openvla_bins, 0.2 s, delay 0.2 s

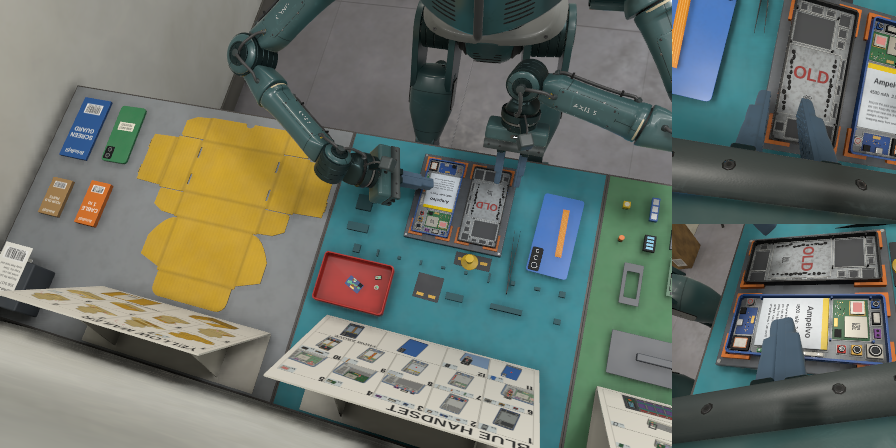R 186 -83 1215, 92 16 36, -3 94 -34, 0. L 341 -91 1174, 2 78 62, -94 -21 28, 27. Base. Camera 1178, -20 -33 -92

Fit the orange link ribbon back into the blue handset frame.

128 128 128 128 128 128 0 158 143 118 131 129 127 62 128 128 128
